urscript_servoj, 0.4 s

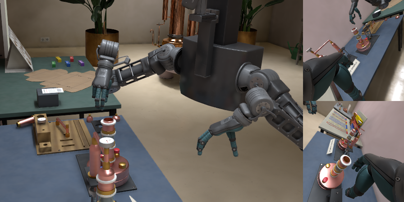R joints 43 47 -21 126 64 -98 13, 473 -210 297, 2 -6 -100, 82 58 -2, 63, tips 15 9 124, 24 87 125, 6 87 125, -10 40 66. L joints 4 57 16 131 89 -91 -18, 390 299 257, 0 -1 -100, -58 82 -1, 96, tips 15 12 123, 21 -106 124, 4 -106 125, -13 -107 122. Torso joints 272. Base. Camera 1390 920 851, -68 -64 -35, -70 71 5
servoj([0.7497, 0.8150, -0.3647, 2.2008, 1.1251, -1.7026, 0.2353]) # right
rq_move(86) # right
set_thumb([0.015, 0.009, 0.124]) # right
set_index([0.024, 0.087, 0.125]) # right
set_middle([0.006, 0.087, 0.125]) # right
set_ring([-0.010, 0.040, 0.066]) # right
servoj([0.0718, 1.0002, 0.2854, 2.2867, 1.5476, -1.5798, -0.3095]) # left
rq_move(0) # left
set_thumb([0.015, 0.012, 0.123]) # left
set_index([0.021, -0.106, 0.124]) # left
set_middle([0.004, -0.106, 0.125]) # left
set_ring([-0.013, -0.107, 0.122]) # left
set_torso([0.272])
set_base([0.000, 0.000, 0.0000])

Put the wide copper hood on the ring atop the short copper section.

servoj([0.3008, 1.0450, 0.0795, 2.2610, 1.3360, -1.5690, 0.0172]) # right
rq_move(105) # right
set_index([0.024, 0.085, 0.125]) # right
set_middle([0.006, 0.084, 0.125]) # right
set_ring([-0.010, 0.040, 0.067]) # right
servoj([0.0760, 1.0034, 0.2847, 2.2858, 1.5498, -1.5819, -0.3079]) # left
set_torso([0.271])
set_base([0.000, 0.000, 0.0005])
